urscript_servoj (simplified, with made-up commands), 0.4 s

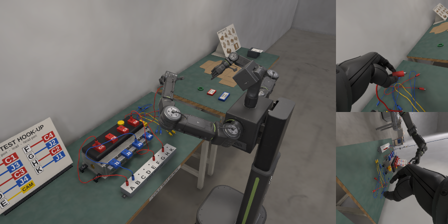R joints 87 91 -69 102 138 -70 -94, 449 -361 279, 55 19 -81, -10 98 16, 15, tips 13 20 105, 13 58 105, 6 36 62, -8 34 56, -18 32 50. L joints 113 38 -91 97 90 -49 39, 573 31 347, 13 -32 -94, -84 47 -28, 2, tips 12 -29 103, 16 -50 105, 6 -38 52, -9 -36 47, -18 -35 43. Torso joints 656. Base. Camera -247 1167 1137, 48 -66 -58, -81 -59 1
right: servoj([1.5216, 1.5900, -1.2075, 1.7866, 2.4005, -1.2285, -1.6468])
right: rq_move(209)
right: set_thumb([0.013, 0.020, 0.105])
right: set_index([0.013, 0.058, 0.105])
right: set_middle([0.006, 0.036, 0.062])
right: set_ring([-0.008, 0.034, 0.056])
right: set_little([-0.018, 0.032, 0.050])
left: servoj([1.9795, 0.6683, -1.5903, 1.6871, 1.5742, -0.8634, 0.6803])
left: rq_move(249)
left: set_thumb([0.012, -0.029, 0.103])
left: set_index([0.016, -0.050, 0.105])
left: set_middle([0.006, -0.038, 0.052])
left: set_ring([-0.009, -0.036, 0.047])
left: set_little([-0.018, -0.035, 0.043])
set_torso([0.656])
set_base([0.000, 0.000, 0.0000])

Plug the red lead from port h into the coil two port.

right: servoj([1.5210, 1.5901, -1.2080, 1.7864, 2.3995, -1.2283, -1.6471])
right: rq_move(211)
right: set_index([0.013, 0.059, 0.105])
right: set_little([-0.017, 0.032, 0.050])
left: servoj([2.0227, 0.8145, -1.5464, 1.6025, 1.6176, -0.9682, 0.2994])
left: rq_move(255)
left: set_thumb([0.018, -0.041, 0.100])
left: set_index([0.015, -0.039, 0.100])
left: set_middle([0.006, -0.037, 0.053])
left: set_ring([-0.009, -0.037, 0.046])
set_base([0.000, 0.000, -0.0001])
